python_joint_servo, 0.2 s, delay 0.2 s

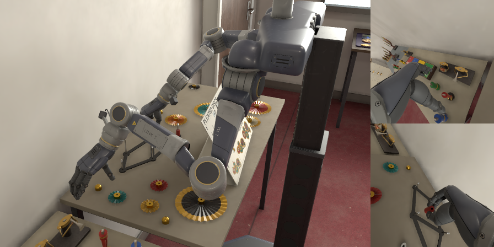R joints 21 75 -108 91 41 -50 61, 492 26 944, 0 0 -100, 86 51 0, 9, tips 14 34 124, 24 58 125, 6 58 125, -10 43 56, -22 42 51. L joints 84 58 -80 102 26 -89 64, 443 479 1020, 0 0 -100, -54 -84 0, 96, tips 15 12 123, 21 -106 124, 4 -106 125, -13 -107 122, -28 -104 102. Torso joints 684. Base. Camera -148 1169 1735, 34 -79 -50, -92 -39 0
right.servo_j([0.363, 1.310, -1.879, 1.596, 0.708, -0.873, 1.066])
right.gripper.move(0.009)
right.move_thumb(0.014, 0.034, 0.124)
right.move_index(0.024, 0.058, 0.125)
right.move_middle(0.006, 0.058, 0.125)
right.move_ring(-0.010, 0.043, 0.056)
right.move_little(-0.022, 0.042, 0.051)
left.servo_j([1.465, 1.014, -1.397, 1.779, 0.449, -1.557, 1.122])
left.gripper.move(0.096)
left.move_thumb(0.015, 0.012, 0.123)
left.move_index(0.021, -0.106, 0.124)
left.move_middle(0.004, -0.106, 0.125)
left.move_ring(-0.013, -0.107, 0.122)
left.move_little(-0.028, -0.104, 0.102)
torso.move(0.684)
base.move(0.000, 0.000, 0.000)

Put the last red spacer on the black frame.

right.servo_j([0.347, 1.231, -1.906, 1.539, 0.626, -0.840, 1.084])
right.gripper.move(0.000)
right.move_thumb(0.016, 0.043, 0.122)
right.move_index(0.022, 0.052, 0.123)
right.move_middle(0.006, 0.054, 0.124)
right.move_ring(-0.010, 0.043, 0.055)
right.move_little(-0.021, 0.042, 0.051)
